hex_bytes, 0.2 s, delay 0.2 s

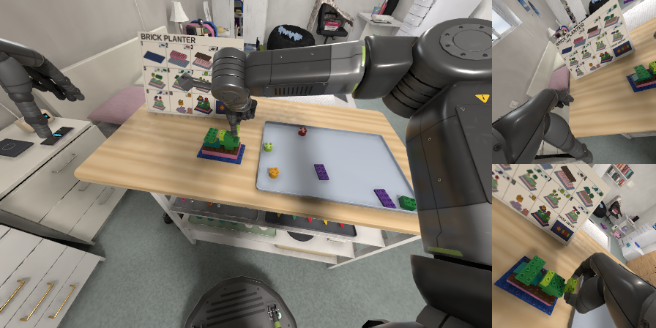R -18 327 416, 0 100 0, 17 0 98, 14, tips 16 26 124, 15 66 125, 7 45 62, -10 43 56, -22 41 51. L -336 184 270, 1 100 0, 20 0 -98, 96, tips 15 12 123, 21 -106 124, 4 -106 125, -13 -107 122, -28 -104 102. Base. Head -11 40. Camera 446, 3 77 64, 100 -4 0

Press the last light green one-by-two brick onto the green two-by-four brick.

8077FD808800800800FFC800800800800800800800800800800800800800800800800800800800800800000800800800800800800800800800800800800800800800800800800800800
